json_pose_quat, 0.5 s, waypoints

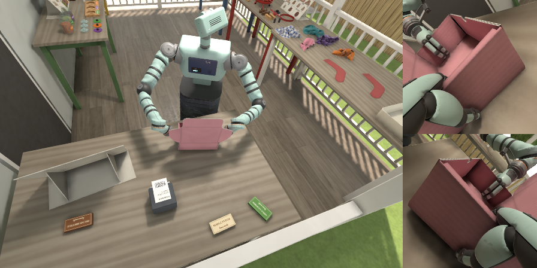R 555 -76 825, -1 7 -100, -19 98 7, 14, tips 13 29 104, 18 56 105, 3 57 105. L 505 160 815, 0 0 -100, -22 97 0, 4, tips 12 -39 104, 18 -55 104, 3 -56 104. Base. Camera 1263 75 1839, -61 -2 -79, -12 99 7
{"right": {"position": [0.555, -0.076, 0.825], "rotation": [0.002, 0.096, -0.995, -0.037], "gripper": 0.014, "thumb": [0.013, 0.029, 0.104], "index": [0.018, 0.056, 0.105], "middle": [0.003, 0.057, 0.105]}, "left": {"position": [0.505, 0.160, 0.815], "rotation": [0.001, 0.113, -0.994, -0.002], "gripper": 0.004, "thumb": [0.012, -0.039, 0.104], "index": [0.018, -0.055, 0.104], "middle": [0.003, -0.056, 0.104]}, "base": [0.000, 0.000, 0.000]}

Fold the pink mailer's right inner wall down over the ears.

{"right": {"position": [0.556, -0.076, 0.822], "rotation": [-0.001, 0.096, -0.995, -0.002], "gripper": 0.000, "thumb": [0.016, 0.056, 0.091], "index": [0.017, 0.038, 0.098], "middle": [0.003, 0.048, 0.102]}, "left": {"position": [0.505, 0.162, 0.812], "rotation": [0.001, 0.113, -0.994, 0.000], "gripper": 0.000, "thumb": [0.017, -0.064, 0.090], "index": [0.017, -0.037, 0.097], "middle": [0.004, -0.048, 0.102]}}
